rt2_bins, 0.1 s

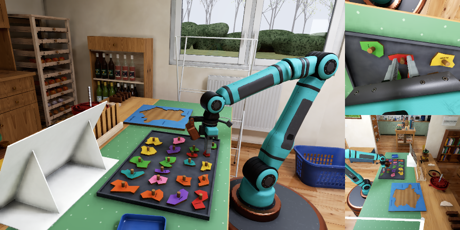R 342 136 35, 0 0 -100, -29 96 0, 24. Camera 349 1089 527, 16 -93 -33, -98 -18 4

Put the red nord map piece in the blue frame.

0 128 128 128 128 128 128 199
